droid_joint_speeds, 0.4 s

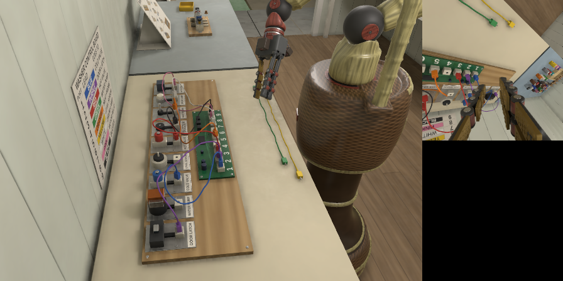R joints -10 -66 92 100 57 52 -71, 350 244 237, 12 69 -72, -73 55 40, 27. Torso joints 286. Base. Camera 358 1230 807, 12 -78 -62, -99 -15 -1

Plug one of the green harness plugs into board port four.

[-0.42, 0.02, 0.16, 0.01, -0.20, -0.11, -1.01, 0.80, 0.000, 0.000, 0.000, 0.000]
